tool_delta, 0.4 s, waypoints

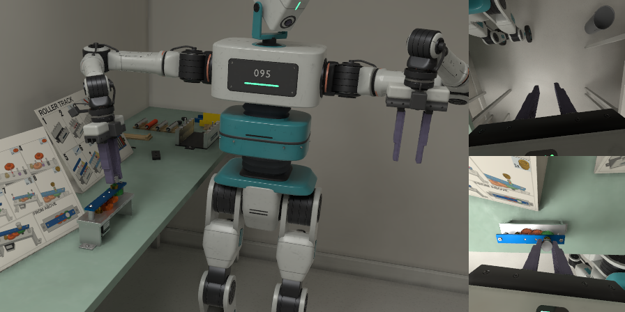R -316 581 1420, 15 99 -6, 37 0 93, 27. L 420 401 1183, 0 100 1, 98 0 -21, 40. Base. Camera 719, 1 33 94, 100 -4 0

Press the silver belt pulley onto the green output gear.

R499499501501511500473 L500501500 B500500500
